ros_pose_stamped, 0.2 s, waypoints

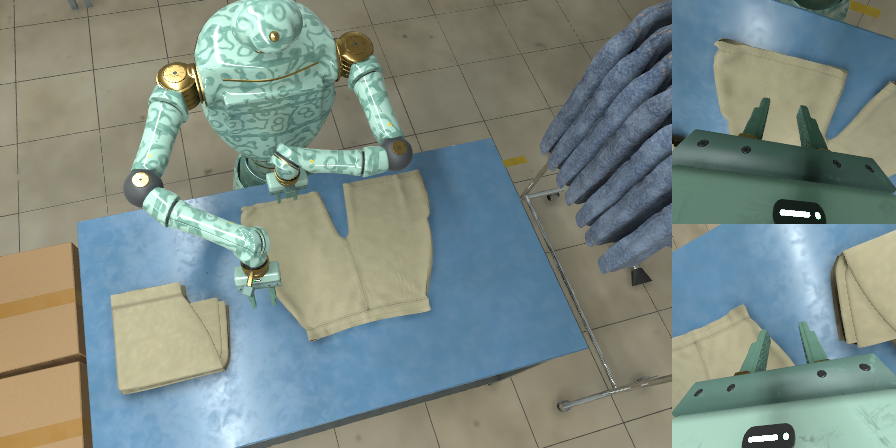R 642 -157 158, 43 -1 -90, -13 -99 -5, 41. L 336 -21 120, 0 -4 -100, 0 100 -4, 39. Base. Camera 1050 -154 1497, -39 17 -91, 28 96 6
right_pose: {position: {x: 0.6423, y: -0.1571, z: 0.1578}, orientation: {x: -0.972, y: 0.070, z: -0.223, w: 0.010}}
right_gripper: {position: 0.0410}
left_pose: {position: {x: 0.3359, y: -0.0211, z: 0.1205}, orientation: {x: 0.000, y: -1.000, z: 0.022, w: 0.002}}
left_gripper: {position: 0.0390}
base: {forward: 0.0000, left: 0.0000, turn_left: 0.000}

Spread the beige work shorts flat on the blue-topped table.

right_pose: {position: {x: 0.6782, y: -0.1050, z: 0.1178}, orientation: {x: -0.964, y: 0.041, z: -0.263, w: 0.017}}
right_gripper: {position: 0.0380}
left_pose: {position: {x: 0.3385, y: -0.0843, z: 0.1005}, orientation: {x: 0.000, y: -1.000, z: 0.004, w: -0.002}}
base: {forward: 0.0000, left: -0.0007, turn_left: 0.000}
